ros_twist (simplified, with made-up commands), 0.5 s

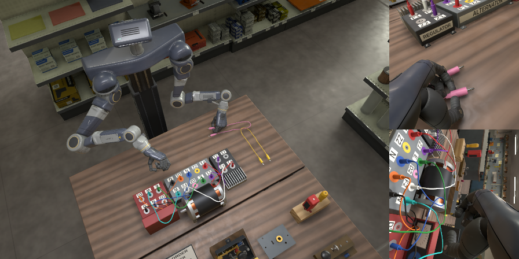R 525 -152 249, 63 -31 -71, 44 90 0, 14, tips 17 26 106, 17 68 108, 7 43 74, -10 40 66, -22 39 60. L 293 281 -5, -14 -44 -89, -95 30 0, 1, tips 18 -35 105, 20 -57 107, 7 -43 71, -10 -40 63, -21 -39 56. Base. Camera 1184 -221 1587, -50 21 -84, 46 88 -5

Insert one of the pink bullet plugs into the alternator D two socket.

right_twist: {linear: {x: 0.000, y: 0.000, z: 0.000}, angular: {x: 0.00, y: 0.00, z: 0.00}}
right_gripper: {position: 0.015}
right_thumb: {thumb_x: 0.000, thumb_y: 0.000, thumb_z: 0.000}
right_index: {index_x: 0.000, index_y: 0.000, index_z: 0.000}
right_middle: {middle_x: 0.000, middle_y: 0.000, middle_z: 0.000}
right_ring: {ring_x: 0.000, ring_y: 0.000, ring_z: 0.000}
right_little: {little_x: 0.000, little_y: 0.000, little_z: 0.000}
left_twist: {linear: {x: 0.032, y: 0.040, z: 0.161}, angular: {x: -0.09, y: 0.03, z: 0.02}}
left_gripper: {position: 0.000}
left_thumb: {thumb_x: -0.002, thumb_y: 0.009, thumb_z: 0.006}
left_index: {index_x: -0.002, index_y: -0.013, index_z: 0.008}
left_middle: {middle_x: 0.000, middle_y: 0.000, middle_z: -0.008}
left_ring: {ring_x: 0.000, ring_y: -0.002, ring_z: -0.009}
left_little: {little_x: -0.001, little_y: -0.001, little_z: -0.005}
cmd_vel: {linear: {x: 0.000, y: 0.000}, angular: {z: 0.000}}
